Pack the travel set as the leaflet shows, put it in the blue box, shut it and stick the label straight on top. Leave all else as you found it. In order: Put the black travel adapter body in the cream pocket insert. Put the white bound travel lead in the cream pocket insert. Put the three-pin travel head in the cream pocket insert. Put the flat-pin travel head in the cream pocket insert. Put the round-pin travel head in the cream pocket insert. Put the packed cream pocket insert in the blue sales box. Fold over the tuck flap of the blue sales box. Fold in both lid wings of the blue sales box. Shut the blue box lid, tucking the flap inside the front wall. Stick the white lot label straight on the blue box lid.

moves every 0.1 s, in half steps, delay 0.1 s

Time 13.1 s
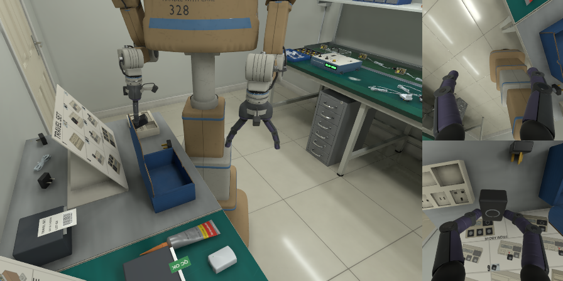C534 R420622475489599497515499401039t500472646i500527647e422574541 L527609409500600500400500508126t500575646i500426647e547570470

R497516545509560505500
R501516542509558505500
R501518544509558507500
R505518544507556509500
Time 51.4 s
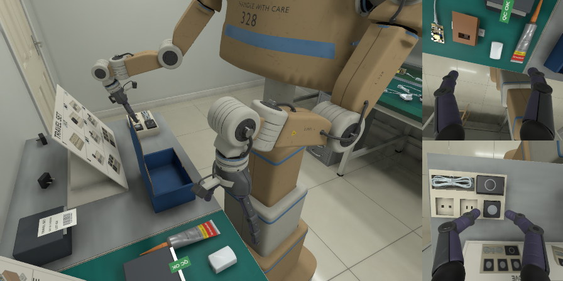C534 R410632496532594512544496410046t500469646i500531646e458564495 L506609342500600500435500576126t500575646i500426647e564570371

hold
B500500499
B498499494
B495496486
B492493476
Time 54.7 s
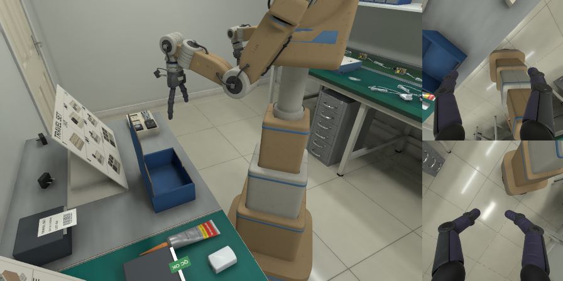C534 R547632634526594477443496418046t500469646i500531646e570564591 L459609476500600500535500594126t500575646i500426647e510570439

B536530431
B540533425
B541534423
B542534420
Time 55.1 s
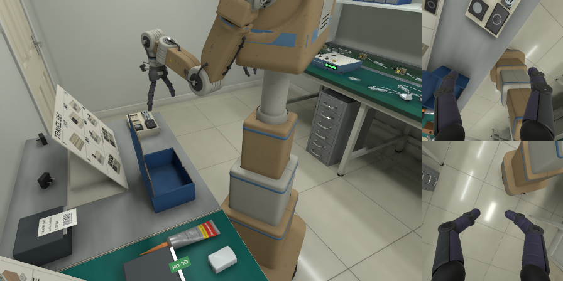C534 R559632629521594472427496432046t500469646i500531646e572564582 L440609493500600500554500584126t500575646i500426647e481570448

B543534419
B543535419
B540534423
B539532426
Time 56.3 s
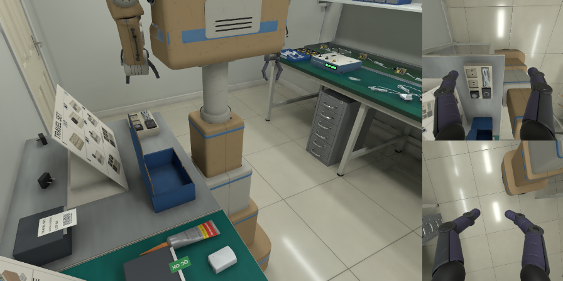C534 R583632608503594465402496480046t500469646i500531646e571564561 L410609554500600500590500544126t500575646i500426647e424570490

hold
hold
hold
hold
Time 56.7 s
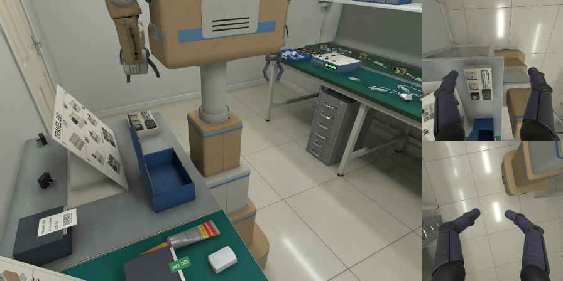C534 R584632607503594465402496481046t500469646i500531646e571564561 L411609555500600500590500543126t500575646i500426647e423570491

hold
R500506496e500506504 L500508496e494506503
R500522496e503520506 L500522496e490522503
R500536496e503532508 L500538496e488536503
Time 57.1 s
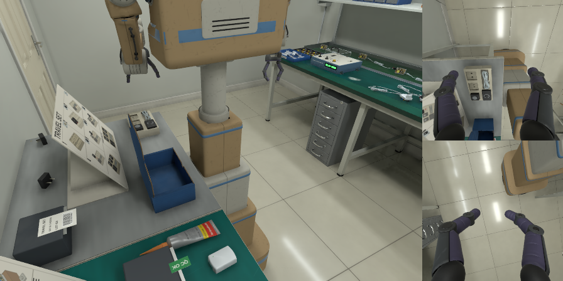C534 R584634607503594465402496481046t500469646i500531646e571566561 L411611555500600500590500543126t500575646i500426647e423573491

R500542498e503534510 L500546496e490540503
R500544496e505534509 L498546496e492540503
R498536496e505534509 L498538498e492538505
R498520496e501530506 L500520498e491530507
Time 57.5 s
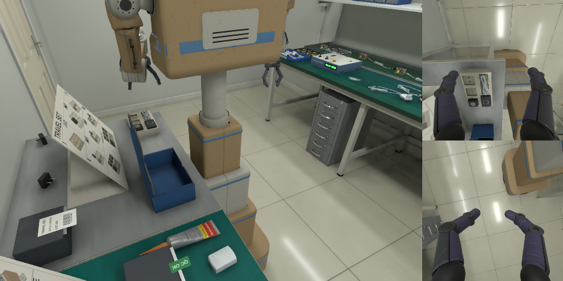C534 R584643607503594465402496481046t500469646i500531646e572574562 L411621555500600500590500543126t500575646i500426647e421581491

Re501512506 Le493512507
hold
hold
L500500496
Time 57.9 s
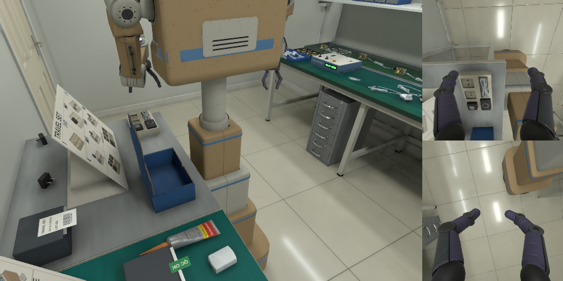C534 R584645607503594465402496481046t500469646i500531646e572576563 L411622555500600500590500543126t500575646i500426647e420583491

hold
L496500496500502502500t500489500i500511500
L490502497503504506500t500488500i500512500
L479506496505508511500t500489500i500511500
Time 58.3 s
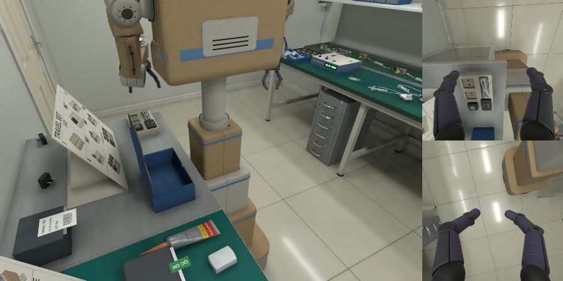C534 R584645607503594465402496481046t500469646i500531646e572576563 L410623555498600500591502542115t500566647i500435647e419583490

L466510498508514519500t500492499i500510499
R500496496 L451516497511518527500t500494500i500511500
L441522499516522534500t500494500i500511500
L433526497517528540500t500494500i500512500
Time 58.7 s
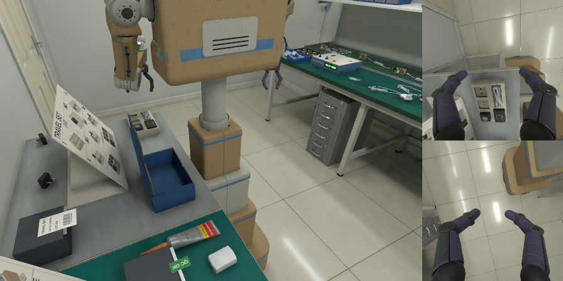C534 R584645607503594465402496481046t500469646i500531646e572576563 L400627555480597509594517531094t500557646i500447647e413585484

L423526497517532542500t500493500i500512500
L417524497517532542500t500493500i500512500
L409522496515534543500t500492500i500505500
L401520493511534541500t500492500i500505500
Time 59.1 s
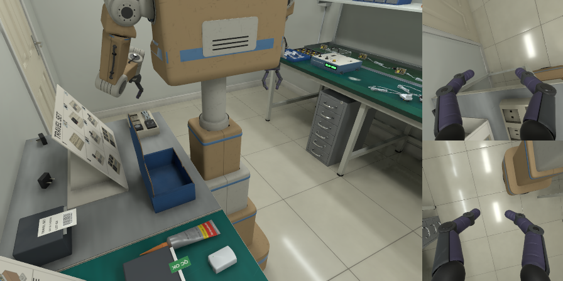C534 R584645607503594465402496481046t500469646i500531646e572576563 L381632556454585527589544511073t500549646i500459647e399582472

L395514494506534538500t500492500i500504500
L386508491500536536500t500492500
L386504485494534533500t500499500i500507500e449468472
L382502475489530527500t500491499i500518497e453466477
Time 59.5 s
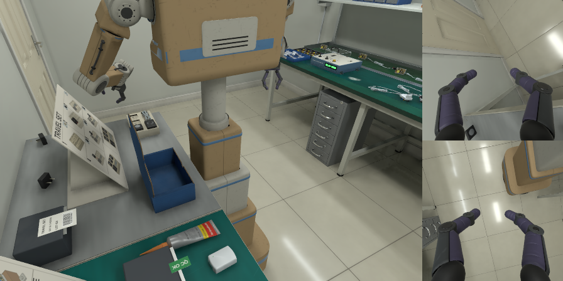C534 R584645607503594465402496481046t500469646i500531646e572576563 L358635554442571540574566490060t500540646i500463647e387576465

L386500467482524522500t500497499i500504499e462468480
L390496454474516517500t500498500i500495500e468470487
L395494441467510510500e471472495
L400492433460506504500i500493501
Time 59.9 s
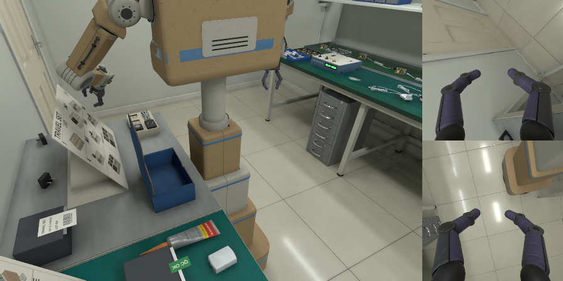C534 R583645607503594465402496481046t500469646i500531646e572576563 L334635545438571535563571468055t500537646i500466646e379569461

L405494426456500503500
L407494424454496501500
L407494424454496499500
L411490421452496499500
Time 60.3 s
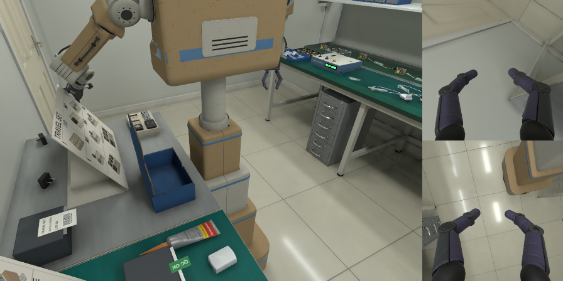C534 R583645607503594465402496481046t500469646i500531646e572576563 L313635529437577510562558447058t500538646i500463647e375564466

L418486419452496499500
L434482417451496497500
L461480418451496497500
L488478415451496497500
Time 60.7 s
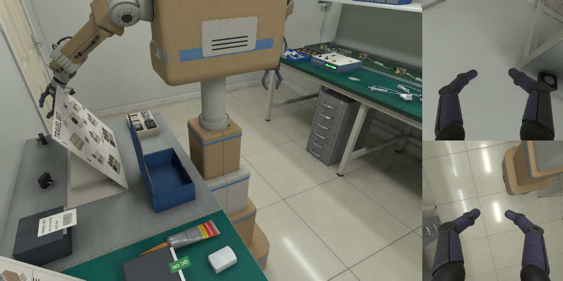C534 R583645607503594465402496481046t500469646i500531646e572576563 L299632511439577481564534431058t500538646i500463647e373558475

L517480416455496497500
L541488419457498497500e498506486
L560502427463498496500
L564512439470498497500
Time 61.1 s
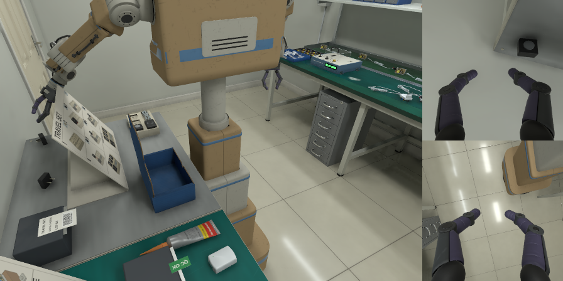C534 R583645607503594465402496481046t500469646i500531646e572576563 L305630494441569459565511425058t500538646i500463647e372559471

L559518453477498496500
L549522468484500498500
L534520480490500499500
L521514488
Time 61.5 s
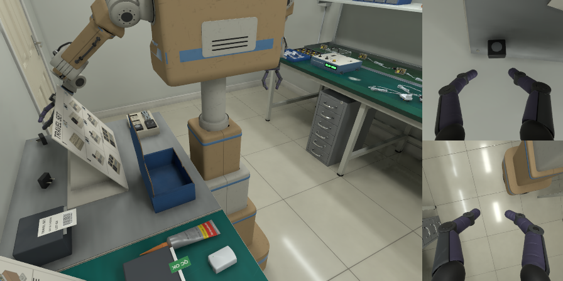C534 R583645607503594465402496481046t500469646i500531646e572576563 L315635486442564451565501424058t500538646i500463647e375564468

L511508495
hold
hold
L502496498
L502500498
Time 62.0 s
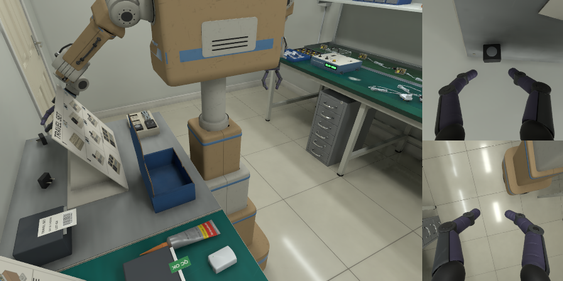C534 R583645607503594465402496481046t500469646i500531646e572576563 L316636486442564450566500424058t500538646i500463647e376565468

L498508496
L496520496
L491532495500498500500
L489538493
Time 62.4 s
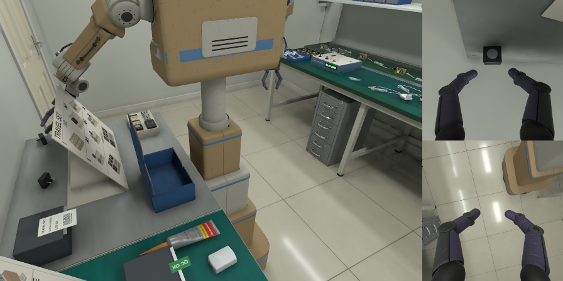C534 R583645607503594465402496481046t500469646i500531646e572576563 L315640485442564449566500425058t500538646i500463647e376565471

L489536493
L491528493
L495518492
L497508494
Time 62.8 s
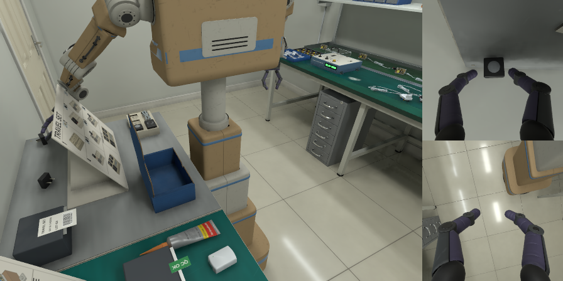C534 R583645607503594465402496481046t500469646i500531646e572576563 L313647484443564449567500425058t500538646i500463647e379566477

hold
hold
hold
hold
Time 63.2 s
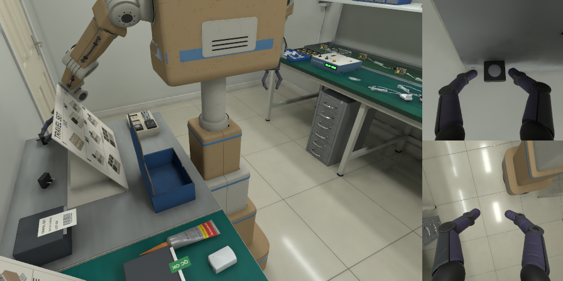C534 R583645607503594465402496481046t500469646i500531646e572576563 L312648484443564449566500425058t500538646i500463647e379566477

hold
L504496498
L504494496
L504494496
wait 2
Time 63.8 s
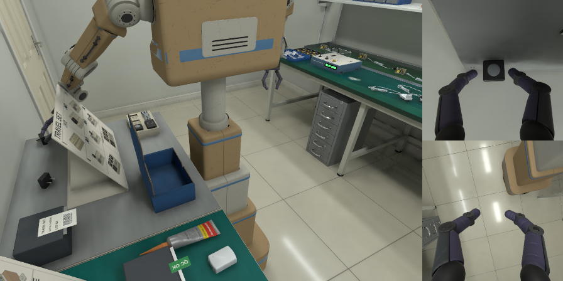C534 R583645607503594465402496481046t500469646i500531646e572576563 L312648484443564449566500425058t500538646i500463647e379566476

Lt500496500i500504500
Lt500495500i500505500
Lt500495500i500505500
Lt500495500i500505500
Lt500495500i500505500
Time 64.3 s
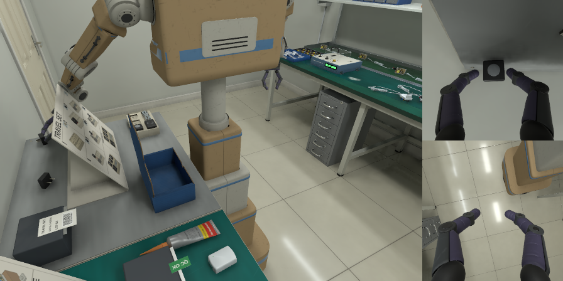C534 R583645607503594465402496481046t500469646i500531646e572576563 L312648484443564449566500425049t500533646i500467647e379566476

Lt500495500i500505500
Lt500495500i500505500
Lt500495500i500505500
Lt500498499i500503499
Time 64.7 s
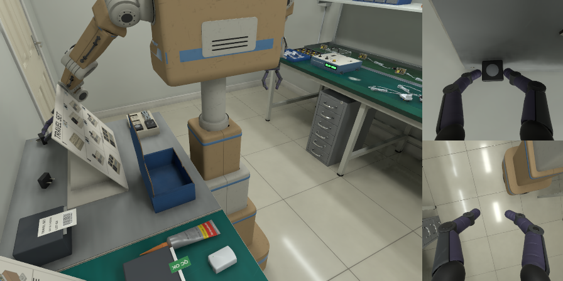C534 R583645607503594465402496481046t500469646i500531646e572576563 L312648484443564449566500425039t500527646i500472647e379566476

Lt500495499i500508498
L502496498t500492497i500514496
Lt500490497i500515495
Lt500489497i500516496
hold
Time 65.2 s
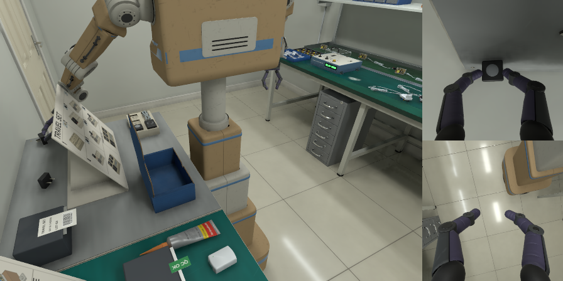C534 R583645607503594465402496481046t500469646i500531646e572576563 L312648484443564449566500425037t500527646i500473646e379566476

hold
L504488502502502500500t500491498i500513497
L505478508504502500500t500495499i500508498
L506472519510504501500
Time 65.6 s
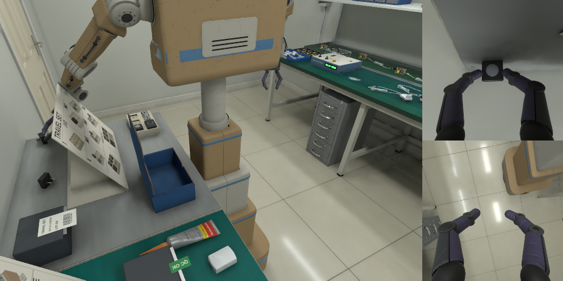C534 R583645607503594465402496481046t500469646i500531646e572576563 L313647485442565450566501424037t500527646i500473647e378565473

L508472537518508502500t500496499i500507498
L513470559527514503500t500495499i500508498
L520472574532518502500t500494499i500510498
L532478587540522500500t500492498i500511497
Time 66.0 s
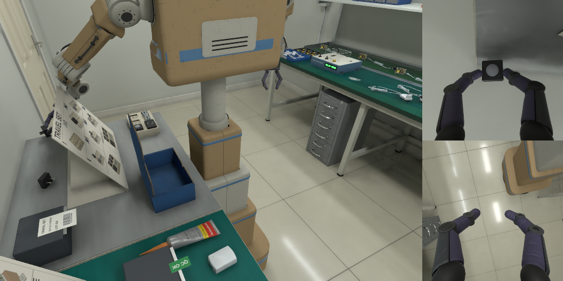C534 R583645607503594465402496481046t500469646i500531646e572576563 L315641495438570465559513421038t500527646i500473647e375564465

L545486598546526497500t500491498i500513497
L559490594547530491500t500490497i500514496e490486463
L570492585545530485500t500490497i500516496e488484463
L584492569541530475500e491484457
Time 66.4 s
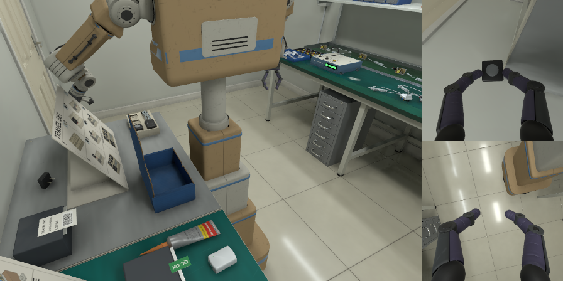C534 R583645607503594465402496481046t500469646i500531646e572576563 L325639516438578501545537419037t500526646i500473647e373562457

L596490552537532470500e493486453
L606488532532532462500e491480453
L608488512525528455500
L608484492519526450500
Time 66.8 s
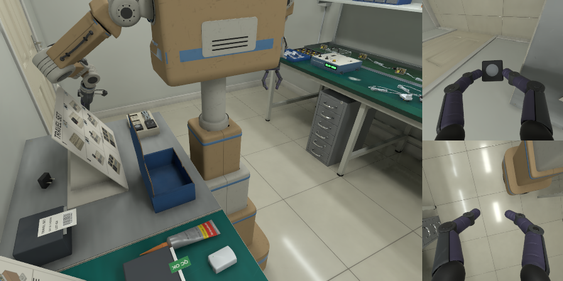C534 R584645607503594465402496481046t500469646i500531646e572576563 L346637527461586533538548421037t500526646i500473647e371558447

L608482478512526448500
L606476462506522447500
L603470450500518446500
L596462441494516446500
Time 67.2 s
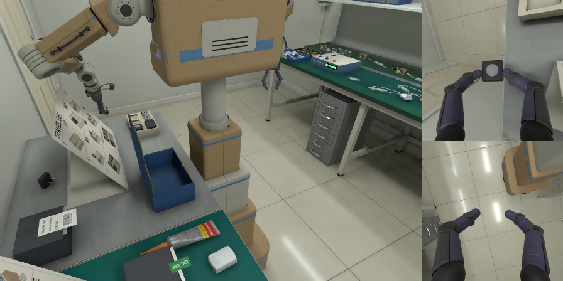C534 R583645607503594465402496481046t500469646i500531646e572576563 L370633521500590543541539418037t500526646i500473647e368549438

L590458438492514449500
L582466442491510455500
L575480453489508459500
L569500466490508461500
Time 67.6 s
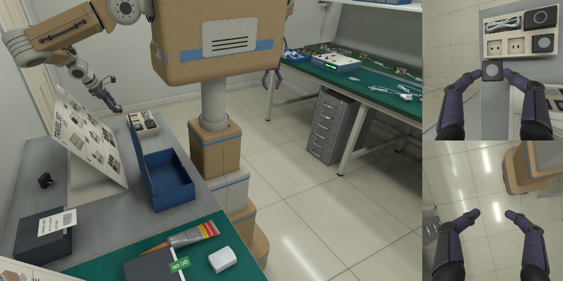C534 R583645607503594465402496481046t500469646i500531646e572576563 L389626509534587536544520412037t500526646i500473647e367541434

L558518481490506465500
L544532497491504473500t500492498i500513496
L533540506494504481500t500495499i500509498
L523536509497502488500t500496499i500507498
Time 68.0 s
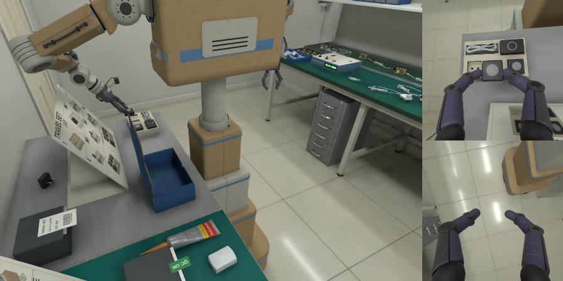C534 R583645607503594465402496481046t500469646i500531646e572576563 L401631507554579529543504410028t500523645i500479645e369551439

L517526508497502492500t500497500i500503500
L508514503t500498501i500500502
Lt500503501i500501502
Li500501502
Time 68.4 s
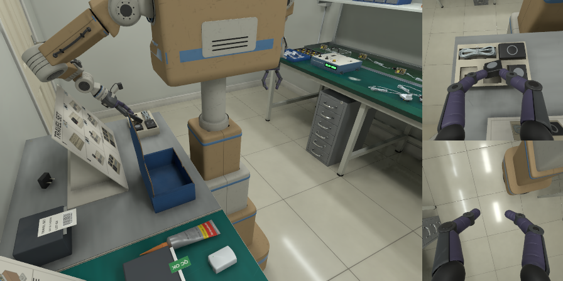C534 R583645607503594465402496481046t500469646i500531646e572576563 L404636508558577527542500409020t500520645i500483645e371556442

Li500503501
Li500504500
Li500504500
Li500505500
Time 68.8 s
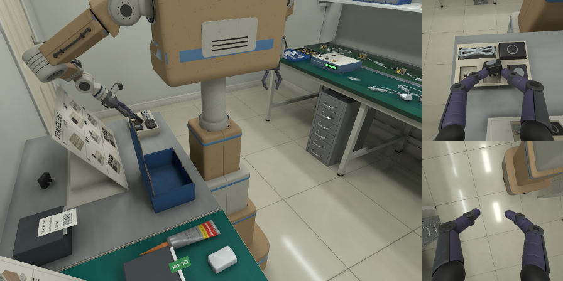C534 R583645607503594465402496481046t500469646i500531646e572576563 L404636508558577527542500409022t500524646i500486646e371556442

Li500504500
Li500504500
Li500505500
hold
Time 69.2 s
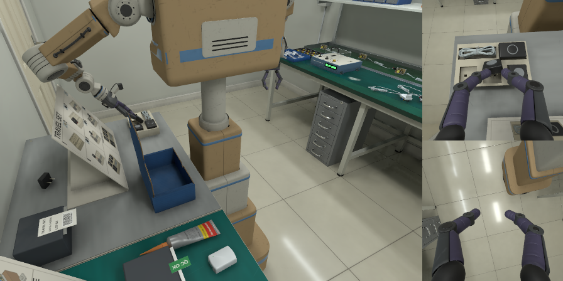C534 R583645607503594465402496481046t500469646i500531646e572576563 L404636508558577527542500409017t500524646i500491646e371556442

Li500505500
Lt500497499i500503498
Lt500499500i500501500
Lt500496500i500501500
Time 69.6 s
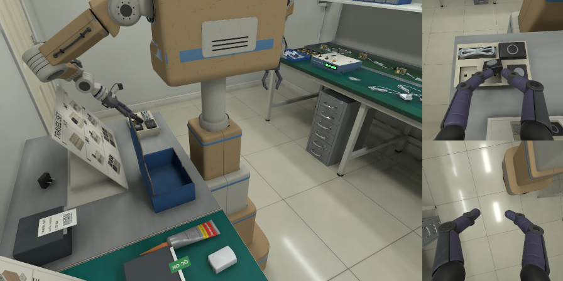C534 R583645607503594465402496481046t500469646i500531646e572576563 L404636508558577527542500409011t500523645i500496645e371556442

Lt500497501
Lt500496501
Lt500496500
L502496498t500501500i500484501
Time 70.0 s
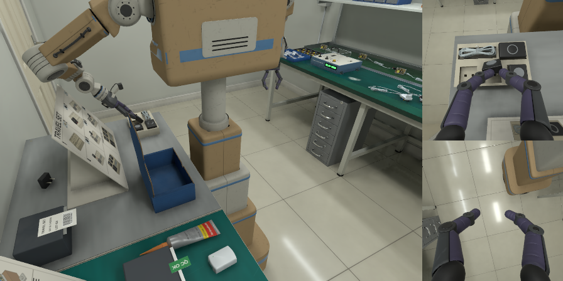C534 R583645607503594465402496481046t500469646i500531646e572576563 L404636508558577527542500409007t500519646i500496646e371556442

L500492496t500514500i500469500
L498488496t500519500i500466500
L496480496t500515500i500477500
L495474494i500490500
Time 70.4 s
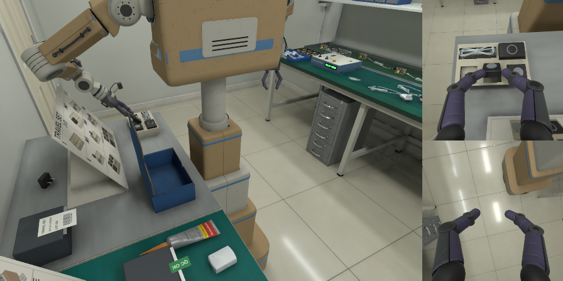C534 R583645607503594465402496481046t500469646i500531646e572576563 L403634508558577527542500409048t500533646i500469647e370554441

L497474494i500498500
L500480496
L502488498
hold
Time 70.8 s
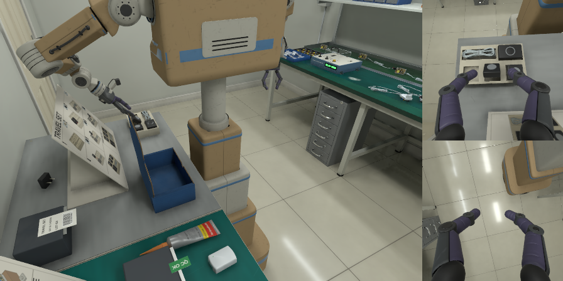C534 R583645607503594465402496481046t500469646i500531646e572576563 L402630507558577527542500409057t500537646i500463647e369552440

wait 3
R502496498 L500496498
R502486498e500486504 L500486500e500494504
R500470498e503466506 L500470500e502478504
R500454498e503452508 L502456498e502466502
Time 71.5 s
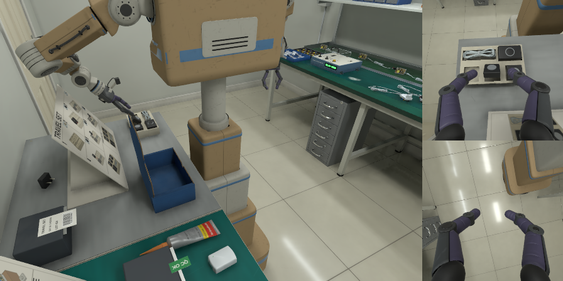C534 R583643607503594465402496481046t500469646i500531646e572573563 L402628508558577527542500409057t500537646i500463647e369549440

R502446498e501452506 L502446498e502460500
R502446498e501454506 L502446498e500460500
R500454498e503454508 L502454498e500464502
R502460498e505452508 L502460498e502468504
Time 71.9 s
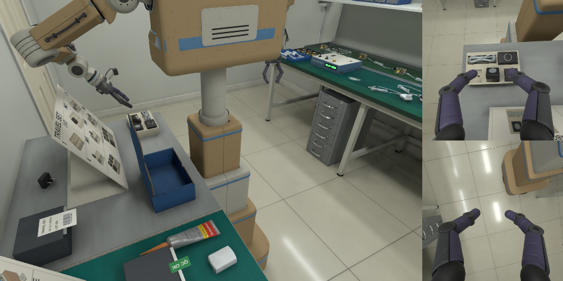C534 R583633607503594465402496481046t500469646i500531646e572564564 L402617508558577527542500409057t500537646i500463647e369540440

R502472498e509450509 L502472498e507474505
Re509466509
hold
hold
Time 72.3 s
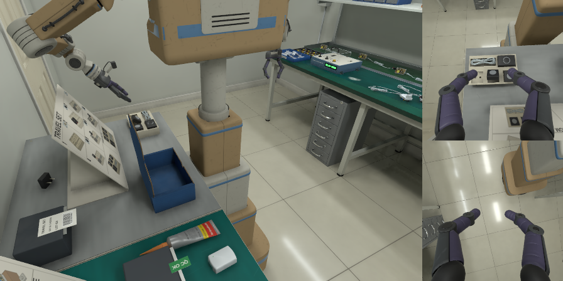C534 R583629607503594465402496481046t500469646i500531646e573557565 L402613508558577527542500409057t500537646i500463647e370537440

hold
hold
L508502497503500506500t500499500i500502500
L514510498505500511500t500495499i500507499
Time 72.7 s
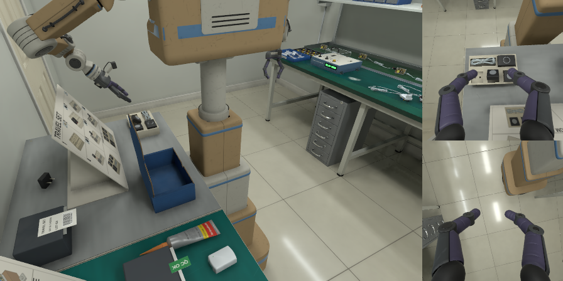C534 R583628607503594465402496481046t500469646i500531646e573557565 L402613508558577527542500409057t500537646i500463647e370537439

L520518500508498519500t500497500i500503500
L526526499511496527500t500496499i500505499
L534532500512494537500t500501500i500499500
L540534502513492547500t500501500
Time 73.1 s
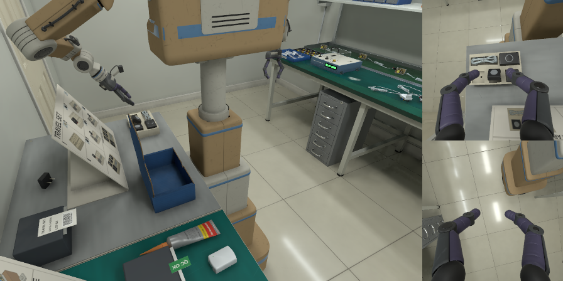C534 R583628607503594465402496481046t500469646i500531646e573557565 L406619508544583533542513410048t500532646i500468646e373539434

L543532503510490553500
L541530503504488554500
L532522502496486553500
L525516503485486550500
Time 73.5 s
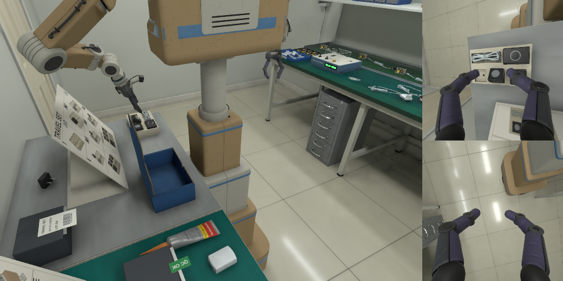C534 R584628607503594465402496481046t500469646i500531646e573557565 L414626509509592539540533414051t500534646i500467646e385551431

L513510507476488541500e612596528
L499506512470488534500e665608534
L485506506462490522500e690590543
L478506502459492511500e658560563
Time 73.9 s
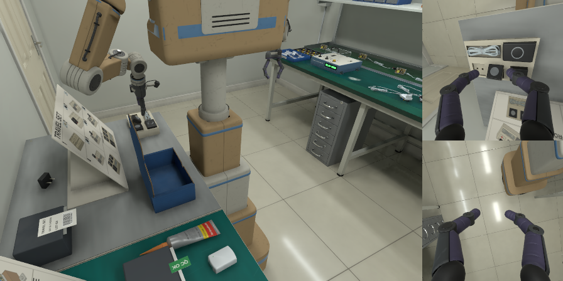C534 R583628607503594465402496481046t500469646i500531646e573557565 L414629511481596522539528412051t500534646i500467646e415571438

L478508500462494500500e605534575
R498496496 L476506505467496496500
L480506504477498493500
L486504502485500494500
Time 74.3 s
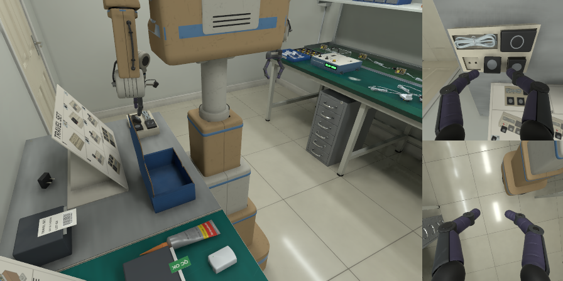C534 R584629607503594465402496481046t500469646i500531646e573557565 L409631511481598496542504409051t500534646i500467646e432575451

L494500499492502497500
hold
L500498498
hold
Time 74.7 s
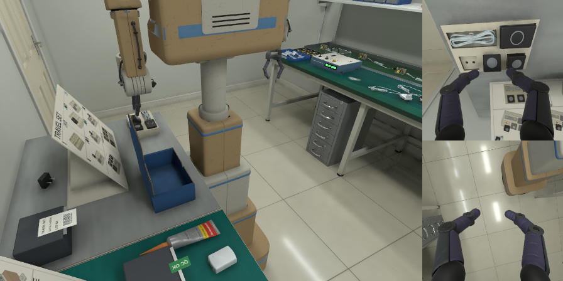C534 R584629607503594465402496481046t500469646i500531646e573557565 L408631511484598491541498409051t500534646i500467646e433576454

hold
hold
L498500496
L496500496
hold
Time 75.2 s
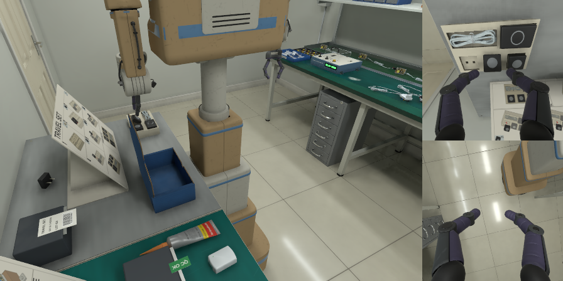C534 R584629607503594465402496481046t500469646i500531646e573557565 L408631511483598491541498409051t500534646i500467646e432576454

hold
hold
L500506498
L498514498502498500500
L496522496
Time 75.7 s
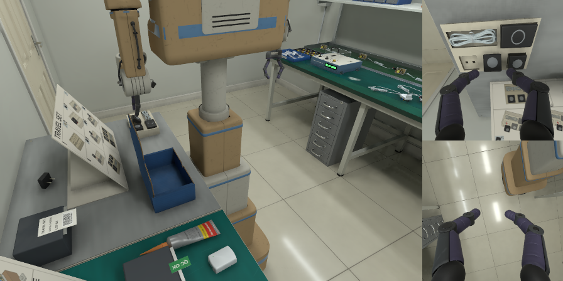C534 R584629607503594465402496481046t500469646i500531646e573557565 L408633511483598491541499409051t500534646i500467646e431576454

L494530497
L494530497502500498500
L494526497
L496516496
